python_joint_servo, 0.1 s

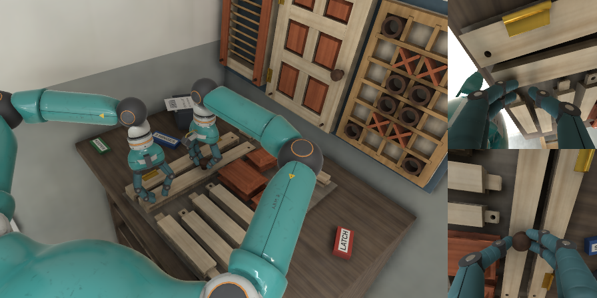R joints 128 46 -80 80 105 -93 -4, 555 -49 66, 0 0 -100, 40 92 0, 20, tips 0 -22 144, 12 14 146, -12 16 146. L joints 123 62 -76 114 -62 76 25, 406 35 57, -17 -28 -95, 61 -78 12, 17, tips 0 18 146, 12 -14 146, -12 -17 147. Torso joints 369. Base. Camera -155 -243 742, 75 14 -65, 24 -97 6
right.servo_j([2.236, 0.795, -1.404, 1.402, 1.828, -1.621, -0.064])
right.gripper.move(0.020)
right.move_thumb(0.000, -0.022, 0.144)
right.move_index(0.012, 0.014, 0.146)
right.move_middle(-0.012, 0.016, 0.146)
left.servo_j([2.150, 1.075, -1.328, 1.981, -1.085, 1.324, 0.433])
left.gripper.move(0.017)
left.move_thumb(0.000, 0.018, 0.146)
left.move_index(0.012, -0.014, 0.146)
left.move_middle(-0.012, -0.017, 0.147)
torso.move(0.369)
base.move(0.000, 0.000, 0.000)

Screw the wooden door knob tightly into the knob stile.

right.servo_j([2.255, 0.800, -1.436, 1.404, 1.847, -1.604, 0.431])
right.gripper.move(0.006)
right.move_thumb(0.000, 0.006, 0.130)
right.move_index(0.012, -0.009, 0.135)
right.move_middle(-0.012, -0.007, 0.135)
left.servo_j([2.145, 1.076, -1.330, 1.984, -1.087, 1.320, 0.433])
left.gripper.move(0.021)
left.move_index(0.012, -0.022, 0.148)
left.move_middle(-0.012, -0.017, 0.146)
